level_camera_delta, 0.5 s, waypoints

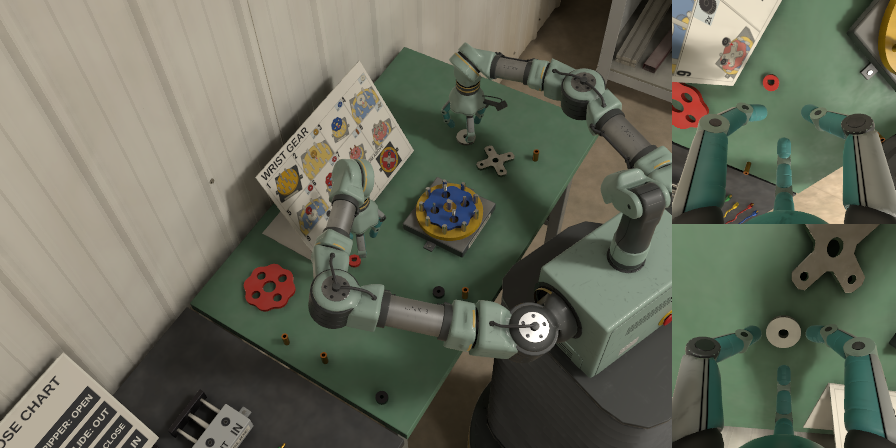R 170 1629 1390, 0 100 0, -81 0 -58, 59, tips 0 -38 147, 32 18 147, -32 19 147. L -107 1551 1004, 0 100 0, 84 0 55, 46, tips 0 31 146, 27 -15 146, -27 -15 146. Base. Camera 1676, -9 82 56, 99 11 0

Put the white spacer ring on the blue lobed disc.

R500534500500500500501t500500500i500500500m500500500 L499501500500501500501t500500500i500500500m500500500 B500500500
